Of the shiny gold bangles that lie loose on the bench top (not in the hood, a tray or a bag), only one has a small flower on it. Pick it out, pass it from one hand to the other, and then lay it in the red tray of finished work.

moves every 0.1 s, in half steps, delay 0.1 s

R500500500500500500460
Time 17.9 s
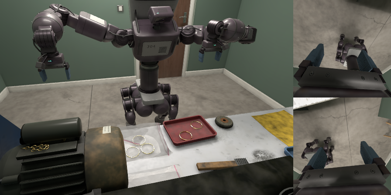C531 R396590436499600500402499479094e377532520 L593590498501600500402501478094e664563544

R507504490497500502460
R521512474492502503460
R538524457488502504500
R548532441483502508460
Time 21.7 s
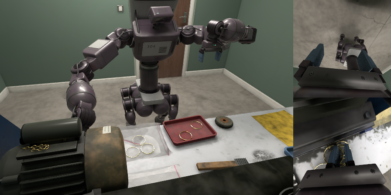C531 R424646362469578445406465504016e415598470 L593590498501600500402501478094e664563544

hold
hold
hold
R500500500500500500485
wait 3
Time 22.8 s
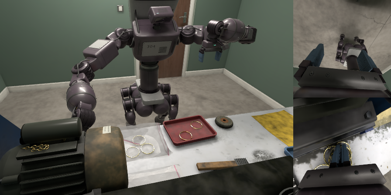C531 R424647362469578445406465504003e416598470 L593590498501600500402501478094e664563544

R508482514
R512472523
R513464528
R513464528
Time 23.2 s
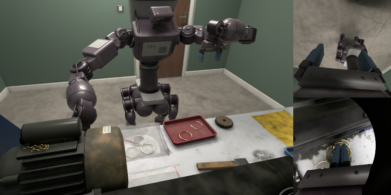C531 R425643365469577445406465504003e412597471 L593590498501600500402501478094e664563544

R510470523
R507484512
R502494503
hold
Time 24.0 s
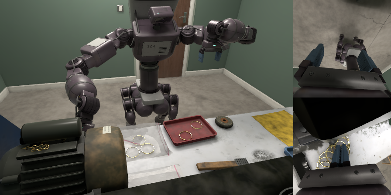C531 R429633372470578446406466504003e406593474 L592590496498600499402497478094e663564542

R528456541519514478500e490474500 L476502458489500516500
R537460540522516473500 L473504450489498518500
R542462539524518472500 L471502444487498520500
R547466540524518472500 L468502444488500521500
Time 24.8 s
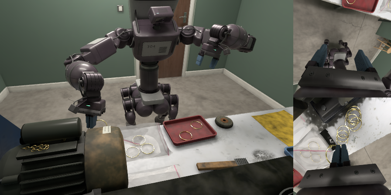C531 R446619386492596475402497520003e407588472 L581591476473595484407470480078e659574533

R560480533522518473500 L468504444488498521500
R564482532522518473500 L468502444488500521500
R564484529524518472500 L468502444487500520500
R566486531524518472500 L468502447487500520500
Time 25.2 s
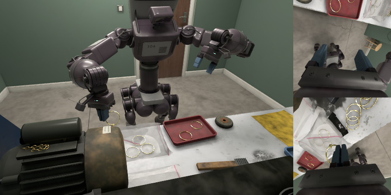C531 R459615393509599491406511533003e411590470 L574591464459588476412455483078e656580528

R564488529522518473500 L468502447487500520500
R566488531522516473500e521516494 L468502447488498521500
R566488528523516470500e521516494 L468502447488498521500
R566488528523518470500 L466502448486498521500
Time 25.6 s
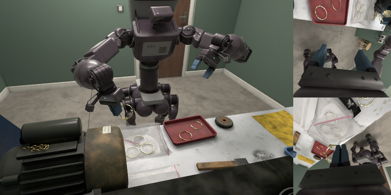C531 R472612399528596504415523547003e417593468 L567591453447579469420442486078e651587522

R568490527524518472500 L465502446486500521500
R568490527522518473500 L465504446487500520500
R568490524522518473500 L466502448488498521500
R566492525521518472500 L466504451488498521500
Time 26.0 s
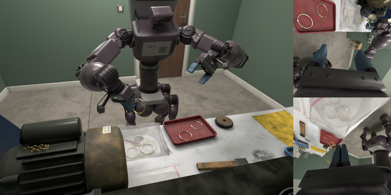C531 R488610405550585515429530564003e423600467 L559592441436566461431428493078e644596516

R568492524523516470500 L466504451487498520500
R568492524523516470500 L463506450487498520500
R568490524524518472500 L463504450487500520500
R566490525522518473500 L464504455487500520500
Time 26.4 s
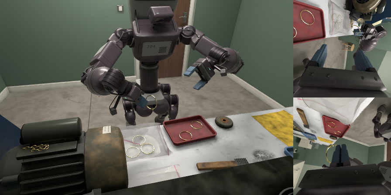C531 R502608410568570520445532577003e428608469 L552593431427553456442419499078e636603512

R567490522522518473500 L466504458489498518500
R567492522522516473500 L467506462490498517500e469524486
R567492522523516470500 L469506468492500516500
R565490524523518470500 L471506474491500514500
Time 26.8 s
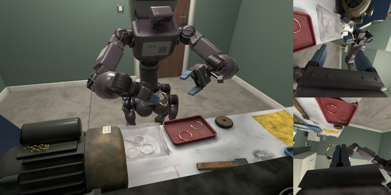C531 R514607414581555521458528586003e433614470 L546594423422541452451413504078e631607509

R564488525522518473500 L476506478491498512500
R558484524521516474500 L480504483494498509500
R548486521518514477500 L483504488496500508500
R528492514511508484500 L490504493
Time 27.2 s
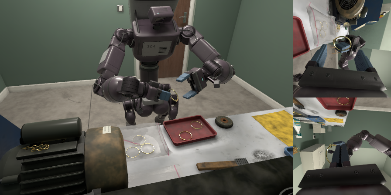C531 R526604419592535517474521594003e439623474 L541595419420533450458410508078e625612507

hold
hold
hold
L486504495500496497500
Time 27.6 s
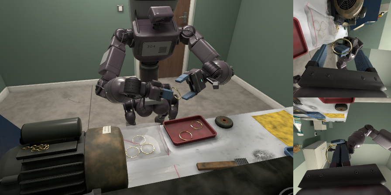C531 R529604420594530516478519596003e441626476 L540595419419531450459409509078e624613507

L477510490499494496500
L472510489499494496500
L479510488500496497500
L482506489
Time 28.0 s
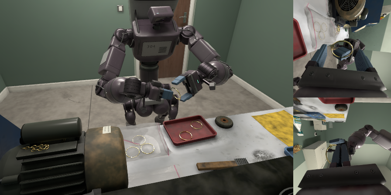C531 R529604420594531516477519596003e441626476 L536597417422533447457410508078e622613505

L486504491
L492502496
L499502498
hold
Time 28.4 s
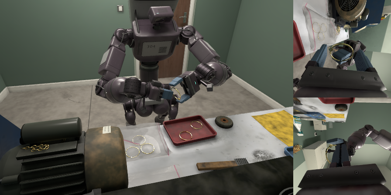C531 R529604420594531516477519596003e441626476 L533598415422533447457410508078e619612504

hold
L499502498
L498502497
hold
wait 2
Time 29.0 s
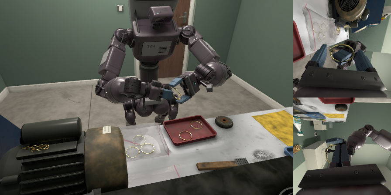C531 R529604420594531516477519596003e441626476 L533598415422533447457410508078e619613503

L500500500500498500478
hold
L500502500500500500500
hold
hold
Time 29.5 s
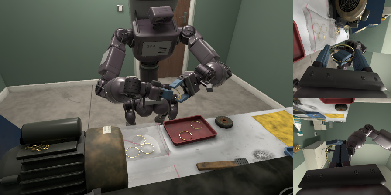C531 R529604420594531516477519596003e441626476 L533598415422533446457410507063e619613503

hold
L500498500500500500492
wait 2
R502500499501500502516
hold
L498500501
R500502500
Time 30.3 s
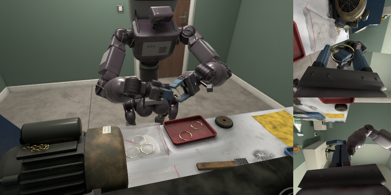C531 R529603420594531516477519596004e441626476 L533598414422533446457410507063e619613503

hold
hold
R492502496 L508498504502500499500
R482506489 L520496513502500496500
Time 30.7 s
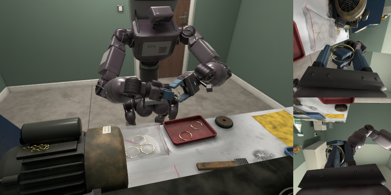C531 R529604420594531516477519596019e441626476 L533598415422533447457410507063e619613503

R463508480 L530502520509498488500
R446506475 L532514523516498478500
R433500478 L526528521521498472500
R431492484 L518542514524498469500
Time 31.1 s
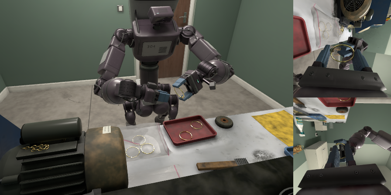C531 R522605416594531516477519596019e438625476 L538599418426543448449414502063e623610505

R437486492 L510550510524498469500
R447482500 L504552505524498469500
R465486504 L500552503524498469500
R484492502 L498550501524496469500
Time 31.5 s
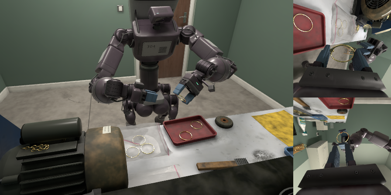C531 R509603415594531516477519596019e431624477 L541609421438565456432428487063e624604502

L497552500523496468500
L497550500523498468500e470470470
L496550501524498469500
L498548501524498469500
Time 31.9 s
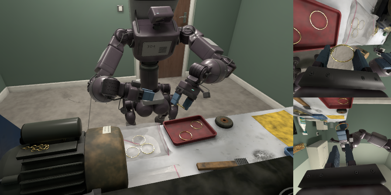C531 R507602415594531516477519596019e429623477 L540621421459586469417451474063e617597495

L497550502524498469500
L497548500524498469500
L498548501523496468500
L500546503523496468500
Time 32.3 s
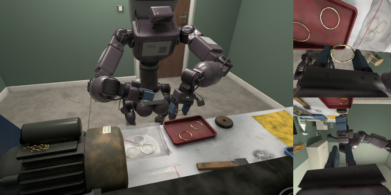C531 R507602415594531516477519596019e429623477 L540630421476596483410472466063e609595491

L501544504521498472500
L501542502518498477500
L501532502511498484500
hold
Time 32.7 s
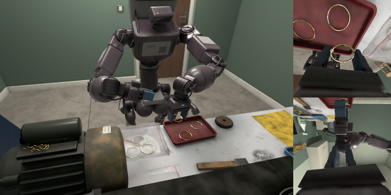C531 R507602415594531516477519596019e429623477 L540639421497600498408496462063e599594487

L501504502502500499500
hold
hold
L499500498
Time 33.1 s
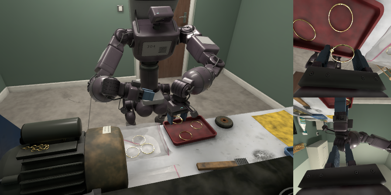C531 R507601415594531516477519596019e429623477 L540641421500600500408500461063e597594486

L502502499
L507514502
L511530504
L514538505
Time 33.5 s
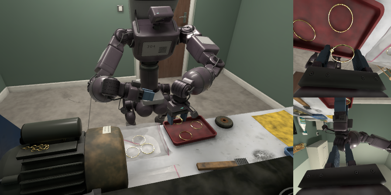C531 R507601415594531516477519596019e429623477 L541643422500600500408500461063e598596487

L510534503
L507528502
L504526502
L503522500e498502501
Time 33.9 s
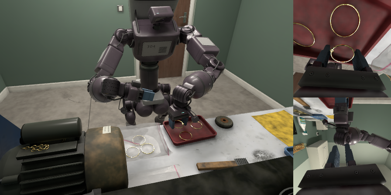C531 R507601415594531516477519596019e429623477 L543650422499600500408500461063e598599488

L500516500
L500508500499500498500
hold
hold
